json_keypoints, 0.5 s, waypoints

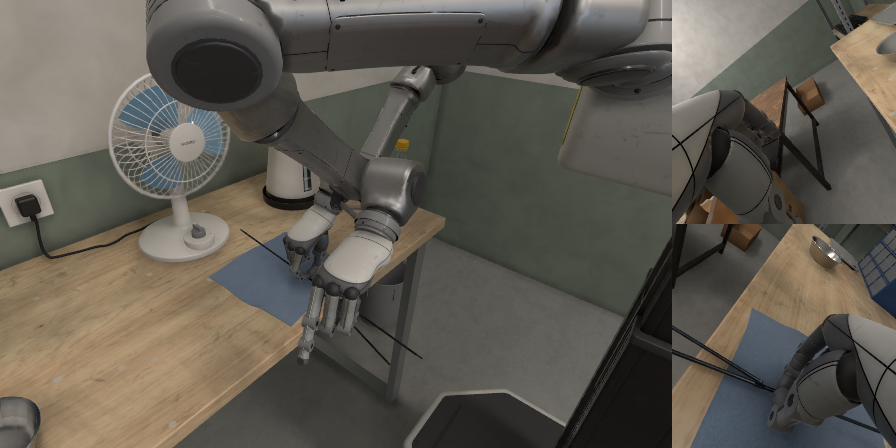R 486 269 16, 1 3 -100, 12 99 3, 0, tips 19 46 122, 20 59 123, 7 48 68, -11 46 60. L 269 458 142, -6 30 -95, 20 -93 -31, 73, tips 9 10 133, 16 -112 134, 6 -47 80, -11 -43 71. Camera 20 756 550, 54 -67 -51, -76 -65 4
{"right": {"points": [485.2, 264.6, 136.4, 484.8, 258.6, 16.1, 487.1, 278.4, 16.8], "thumb": [18.9, 45.8, 121.8], "index": [20.2, 59.1, 123.3], "middle": [6.9, 48.4, 67.7], "ring": [-10.6, 46.2, 60.4]}, "left": {"points": [276.3, 421.7, 256.2, 278.0, 414.6, 127.7, 259.7, 501.1, 156.3], "thumb": [8.8, 9.7, 133.0], "index": [16.4, -112.2, 134.3], "middle": [6.2, -46.6, 80.4], "ring": [-10.8, -43.4, 71.1]}}

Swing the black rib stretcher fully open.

{"right": {"points": [485.1, 264.7, 136.3, 484.6, 258.7, 16.0, 486.9, 278.6, 16.7], "thumb": [19.9, 55.8, 116.8], "index": [21.2, 48.1, 117.3], "middle": [6.9, 48.4, 67.6], "ring": [-10.6, 45.4, 61.0]}, "left": {"points": [276.2, 421.7, 256.1, 277.9, 414.5, 127.6, 259.6, 501.2, 156.2], "thumb": [9.1, 10.0, 133.0], "index": [16.4, -112.2, 134.6], "middle": [6.2, -46.6, 80.5], "ring": [-10.8, -43.5, 70.7]}}
